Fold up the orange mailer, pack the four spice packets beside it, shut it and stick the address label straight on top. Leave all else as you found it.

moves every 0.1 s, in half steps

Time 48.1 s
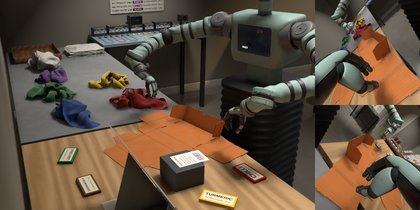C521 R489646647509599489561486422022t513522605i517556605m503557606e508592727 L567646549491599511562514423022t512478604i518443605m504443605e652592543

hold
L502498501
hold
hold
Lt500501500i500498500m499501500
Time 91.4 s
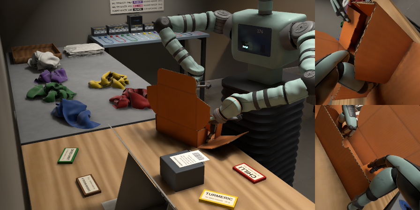C521 R527658628484596476465472411081t513490603i518589604m503584607e504570696 L542670575473594478575506434000t515476604i517467602m504466602e634601549

R480500506501452498500m499502500
R479502503496450500500m500502499
R479504503494450504500m500502499
R480506504492452507500
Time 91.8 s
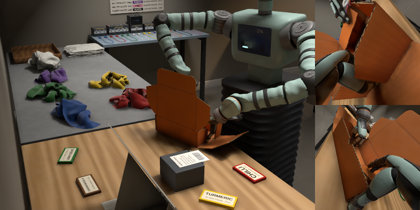C521 R523659628493595470500470405081t513490603i518589604m503588606e503569707 L542670576473594478575506434000t515476604i517466602m504466603e635601549

R481506502490454513500m500501500
R486506498485456517500m500501500
R495506491486464516500e528620586
R487506499491478515500m501500500
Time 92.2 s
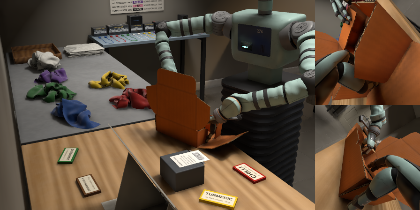C521 R521660627494591460534464413081t513490603i518589604m503590605e506586723 L542670576473594478575506434000t515476604i517466602m504466603e635601549

R483504503493484515500m501500500
R488504501492484512500
R493504497490482511500
R491504491486472516500i500498501 Lt507474489m501510493
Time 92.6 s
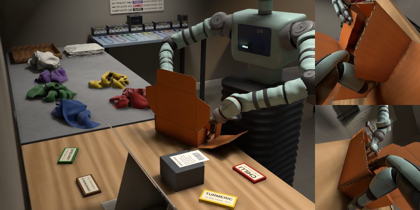C521 R518661627492588454549463421081t513490603i518591603m504590605e514604732 L542670576473594478575506434000t515476604i517466602m504466603e634601549

R488506488485468517500
R493504492490480513500i500497501
hold
Ri500497501
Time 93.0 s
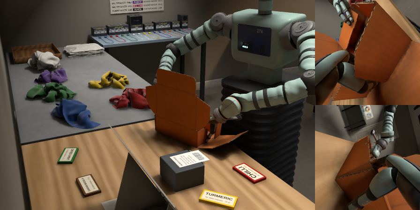C521 R516662625492584446564462432081t513490603i518590604m504590605e518613731 L542670576473594478575506434000t515476604i517466602m504466603e634601549

Ri500497501
R498498499t500503501i500494502m500496500
R493498497500498500500t500504501i500495502m500495500
R488498492t500504501i500496501m500495500
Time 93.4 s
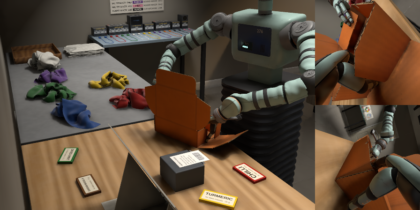C521 R515662624493584446564462433081t513493604i518589604m504586605e518613730 L542670576473594478575506434000t515476604i517466602m504466603e634601549

R485496491502498501500t500506501m500495500
R485496491502498501500t500506500i500501500m500495500
R489496490500496500500m500495500 Lt506474489i498512493m501510492
R492496489t500503500m499500500
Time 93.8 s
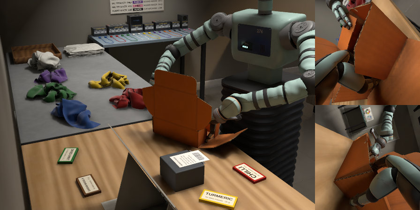C521 R512661622494584446566462435073t513499605i518588605m504582605e518613727 L542670576473594478575506434000t515475604i517465603m504466602e634601549

R492496488t500504500
R493494486t500505500
R496494485m500499500
R498494486t500505500
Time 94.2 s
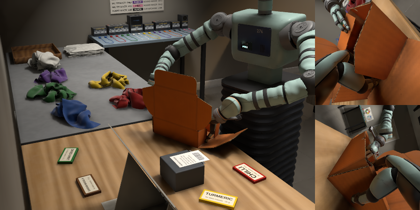C521 R511661619494584446566462435069t513504605i518588605m503583605e517613724 L542670576473594478575506434000t515475604i517465603m504466602e634601549

R497496488t500505500 Lt505475490m501510493
R496496489t500505500
R499498493t500505500
R500500496t500505500
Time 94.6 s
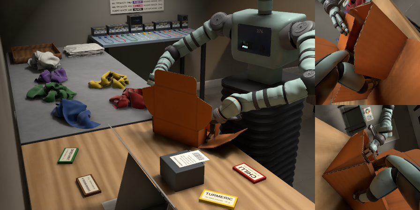C521 R510660617494584446566462435064t513509605i518588604m503582605e517614721 L542670576473594478575506434000t515475604i517465603m504466602e634601549

R500502496t499500500
R500502496t500504499i500496501m500497500
R501502498t500506500i499494502
R500504500t501507499m500497500
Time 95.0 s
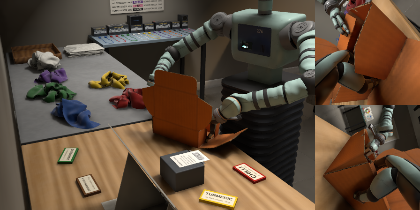C521 R509661617494584446566462435060t512510604i518585606m503581605e517614721 L542670576473594478575506434000t515476604i517465603m504466602e634601549

R498504499t501507500
R498502499502500501500t502507500m500498501
R499500502i500497501m500497501
R498502504501500503500m500497500
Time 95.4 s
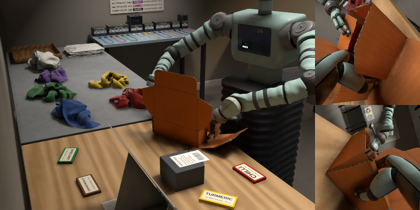C521 R509662617493584446566463434056t513514604i517584606m503580606e517614720 L542670576473594478575506434000t515476604i517465603m504466602e634601549

R498502504
R497502505502500501500m500496500
R497504505503500504500
R498508504505500504500t501502500i500496501m500495500
